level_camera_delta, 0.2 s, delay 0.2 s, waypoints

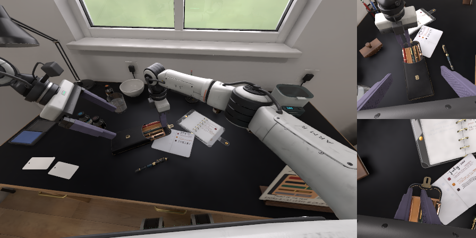R -78 461 390, 1 100 0, 39 0 -92, 22. L -247 331 290, 54 82 18, 32 0 -95, 128. Base. Camera 484, 0 74 67, 100 0 0

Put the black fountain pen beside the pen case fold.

R508482491500500500504 L500500500500500500500 B499500500
